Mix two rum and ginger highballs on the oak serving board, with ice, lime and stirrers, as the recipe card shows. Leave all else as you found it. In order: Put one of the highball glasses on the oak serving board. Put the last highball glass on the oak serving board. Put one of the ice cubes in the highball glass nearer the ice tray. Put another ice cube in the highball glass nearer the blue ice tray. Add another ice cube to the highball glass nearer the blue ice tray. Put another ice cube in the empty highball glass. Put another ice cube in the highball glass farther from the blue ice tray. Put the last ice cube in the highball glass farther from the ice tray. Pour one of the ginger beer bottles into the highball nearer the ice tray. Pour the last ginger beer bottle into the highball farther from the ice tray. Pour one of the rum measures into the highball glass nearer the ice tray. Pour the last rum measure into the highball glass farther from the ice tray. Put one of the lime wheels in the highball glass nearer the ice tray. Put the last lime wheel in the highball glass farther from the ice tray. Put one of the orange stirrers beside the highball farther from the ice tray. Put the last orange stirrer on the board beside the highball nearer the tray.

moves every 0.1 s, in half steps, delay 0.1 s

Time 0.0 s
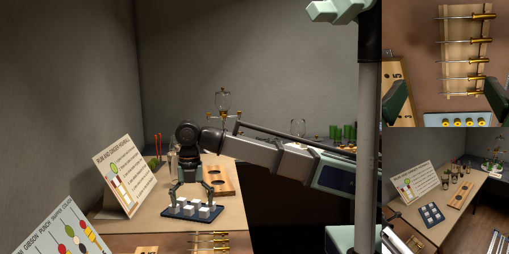C512 R494617521500600500600500495096e518568520

hold
R500496500
R500486500e500486500
R500472500e500472500
R500456500e500456500
R500442500e500442500
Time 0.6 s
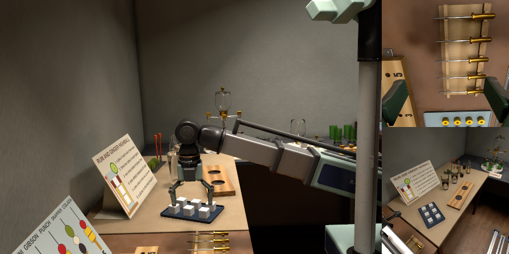C512 R494613521500600500600500495096e518564520

R500432500e500432500
R500432500e500432500
R500434500e500434500
R500438500e500438500
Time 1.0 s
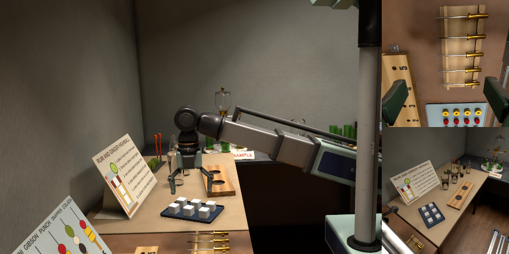C512 R494602521500600500600500495096e518554520

R500440500e500440500
R500444500e500444500
R500446500e500446500
R500448500e500448500
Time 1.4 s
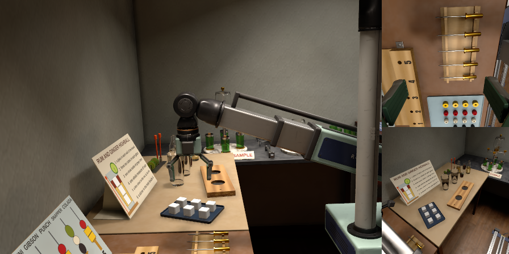C512 R494594521500600500600500495096e518544520

R500450500e500450500
R500450500e500450500
R500452500e500452500
R500452500e500452500
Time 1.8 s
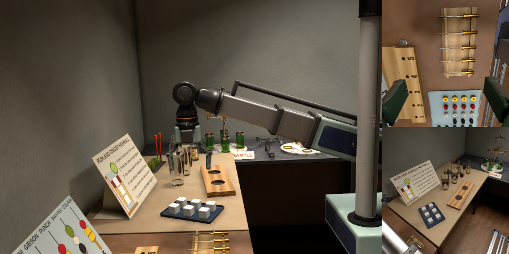C512 R494586521500600500600500495096e518536520

R500460500e500458500
R500472500e500470500
hold
hold
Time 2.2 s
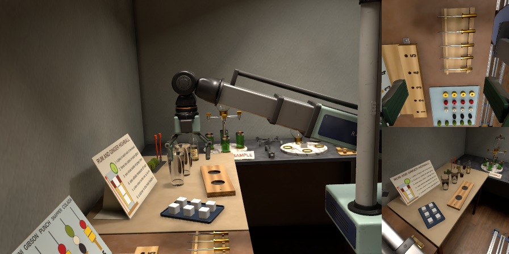C512 R494580521500600500600500495096e518531520

hold
hold
hold
B502500501
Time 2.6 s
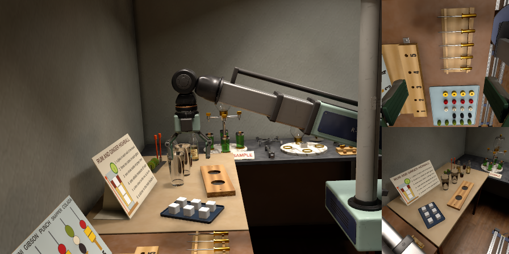C512 R494579521500600500600500495096e518531520

B508500503
B516500506
B525500510
B534500514
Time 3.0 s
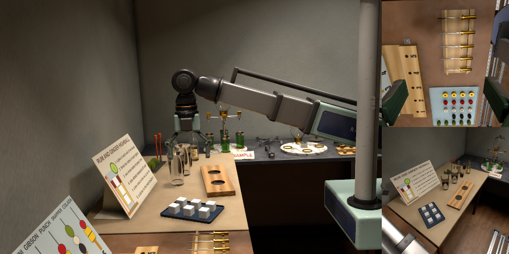C512 R494579524500600500600500496096e518530524

B541499517
B547498519
B553498521
B559496523
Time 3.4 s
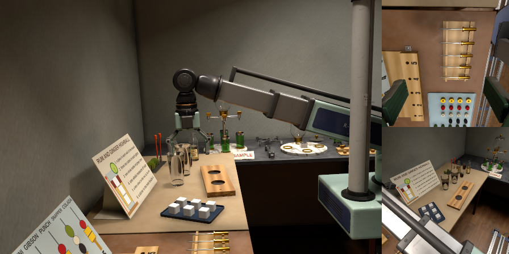C512 R495579536500600500600500503096e518530536

B563495525
B566494527
B567492528
B568491528
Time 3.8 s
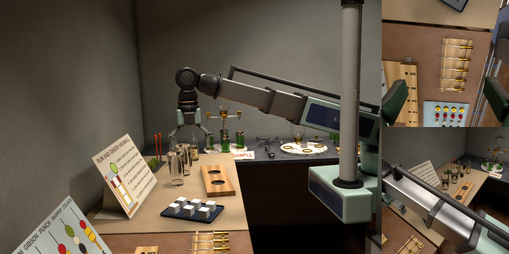C512 R496579552500600500599500511096e519530554

B567489527
B566487526
B563487526
B559487525
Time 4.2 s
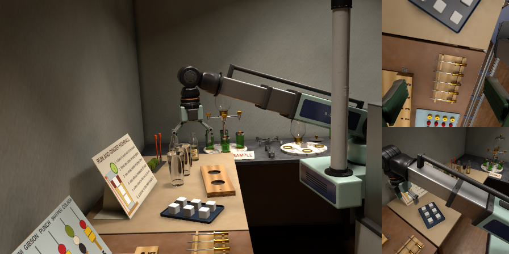C512 R498579569500600500598500519096e521530573

B554487523
B549487520
B543487517
B535489515
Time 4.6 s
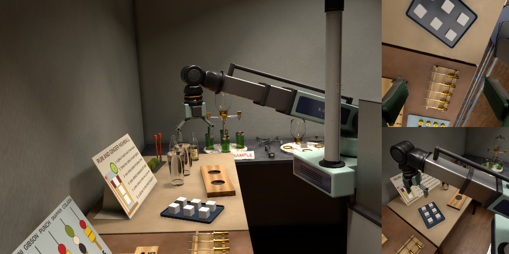C512 R500579580500600500597500525096e524530587

B528492512
B520494509
B512495505
hold
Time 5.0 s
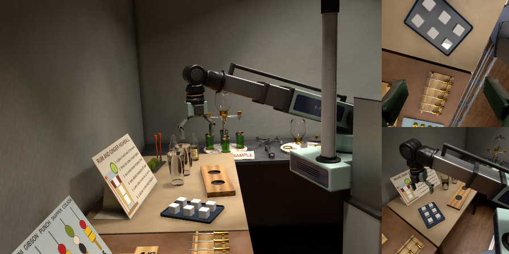C512 R502579587500600500596500528096e525530593

hold
hold
hold
hold
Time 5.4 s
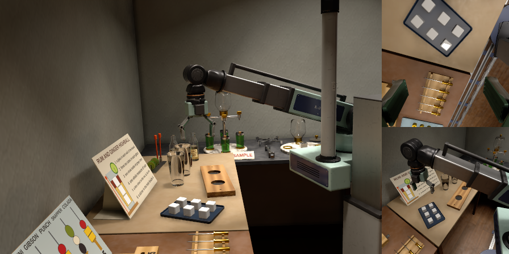C512 R502579587500600500596500528096e525530593

hold
R496486513500498500500
R491476531500494500500
R481474563500484500500
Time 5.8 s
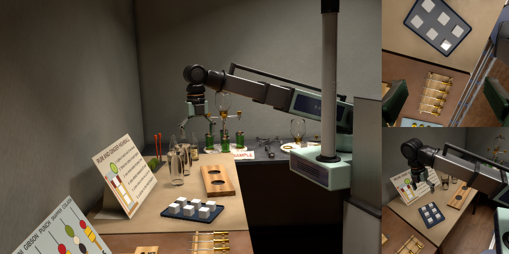C512 R502578588500600500596500528096e524529594

R472484594500474500500
R466500615500468500500
R462512629500464500500
R463520633500462500500
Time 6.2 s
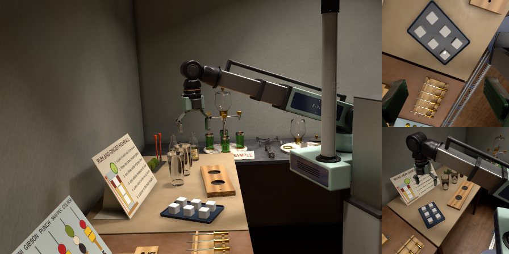C512 R497577605500600500590500544096e520528609

R463526635502460501500
R463530633502460501500
R461534632502462501500
R462538631500462500500
